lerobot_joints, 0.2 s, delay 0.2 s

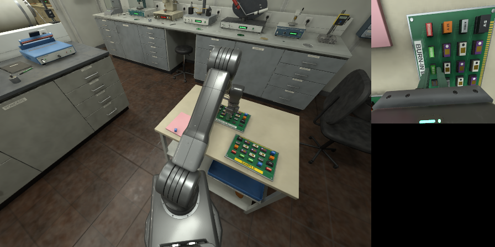R joints 31 62 65 0 53 -83, 550 -377 46, 0 0 -100, 79 -61 0, 18. Torso joints 408. Base. Camera -90 -9 737, 66 -6 -75, -9 -100 0
{"j1.pos": 31.4, "j2.pos": 61.6, "j3.pos": 65.3, "j4.pos": -0.3, "j5.pos": 53.0, "j6.pos": -83.3, "grip.pos": 16, "t1.pos": 407.6, "forward.pos": 0.0, "left.pos": 0.0, "turn_left.pos": 0.0}

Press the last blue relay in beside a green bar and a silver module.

{"j1.pos": 28.7, "j2.pos": 57.0, "j3.pos": 71.5, "j4.pos": -0.1, "j5.pos": 51.1, "j6.pos": -74.3, "grip.pos": 23, "t1.pos": 407.6, "forward.pos": -0.1, "left.pos": -0.1, "turn_left.pos": 0.0}
